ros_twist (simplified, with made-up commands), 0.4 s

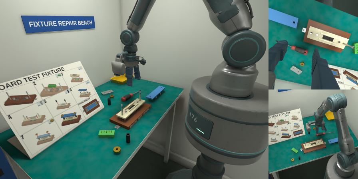R 363 -330 151, 1 -1 -100, 77 64 0, 74. Base. Camera 589 408 483, -29 -85 -43, -95 32 0

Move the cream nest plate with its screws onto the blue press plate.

twist: {linear: {x: -0.004, y: 0.119, z: 0.018}, angular: {x: -0.02, y: -0.02, z: 1.75}}
gripper: {position: 0.074}
cmd_vel: {linear: {x: 0.000, y: 0.000}, angular: {z: 0.000}}
